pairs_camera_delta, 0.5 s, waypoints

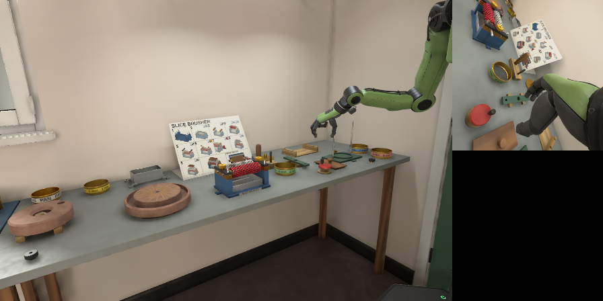R 477 -77 1247, 12 84 53, -94 -7 33, 60, tips 15 10 124, 24 85 125, 6 85 125, -10 40 66. Base. Camera 438, -5 -97 -25

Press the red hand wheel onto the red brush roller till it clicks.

position x=+0 y=+102 z=-14 rotation rx=+6.0 ry=-21.7 rz=-8.7 grip=+16 thumb thumb_x=+0 thumb_y=-8 thumb_z=+0 index index_x=+0 index_y=+7 index_z=+0 middle middle_x=+0 middle_y=+7 middle_z=+0 ring ring_x=+0 ring_y=+0 ring_z=-1 | base forward=+0 left=+0 turn_left=+0.0
